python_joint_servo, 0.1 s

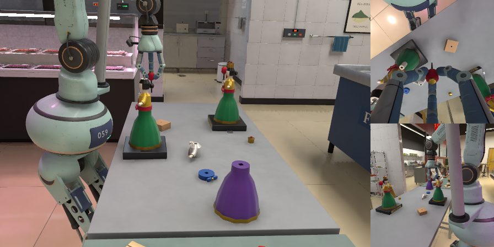R joints -13 -17 138 0 50 -42, 243 61 251, 2 3 -100, 57 82 3, 20, tips 0 -18 146, 15 9 145, -17 10 146. Torso joints 268. Base. Camera 774 -981 476, -33 88 -33, 93 36 3
arm.servo_j([-0.224, -0.300, 2.403, -0.008, 0.875, -0.734])
arm.gripper.move(0.020)
arm.move_thumb(0.000, -0.018, 0.146)
arm.move_index(0.015, 0.009, 0.145)
arm.move_middle(-0.017, 0.010, 0.146)
torso.move(0.268)
base.move(0.000, 0.000, 0.000)

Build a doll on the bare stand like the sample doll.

arm.servo_j([-0.049, -0.338, 2.368, 0.018, 0.952, -0.967])
arm.gripper.move(0.006)
arm.move_thumb(0.000, -0.006, 0.141)
arm.move_index(0.001, 0.001, 0.137)
arm.move_middle(-0.003, 0.001, 0.138)
